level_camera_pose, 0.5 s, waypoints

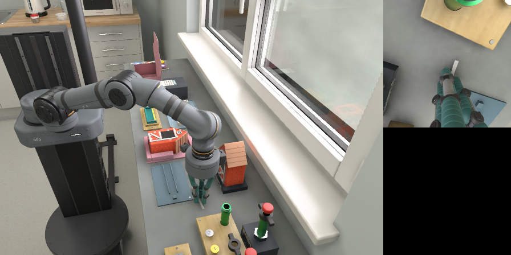R 37 722 602, 0 100 0, -16 0 -99, 14. Camera 1557, 1 58 81, 100 -1 0
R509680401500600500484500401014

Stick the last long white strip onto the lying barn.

R496665429500600500539500408011
